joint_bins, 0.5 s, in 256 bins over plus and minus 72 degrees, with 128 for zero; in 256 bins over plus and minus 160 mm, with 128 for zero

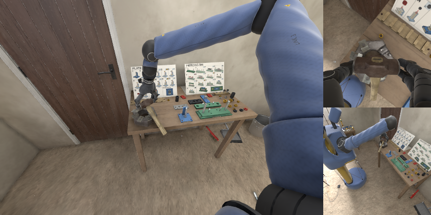R joints 122 30 -118 113 -59 9 -127, 763 -66 940, 22 13 -97, 50 -87 -1, 110, tips 0 -68 177, 15 64 179, -15 64 179. Torso joints 555. Base. Head -14 38. Camera 142 -25 1383, 76 -19 -62, -24 -97 0

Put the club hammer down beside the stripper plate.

131 138 128 141 129 113 139 159 128 128 128 128 128 128 128 128 128 128 128 128 128 128 128
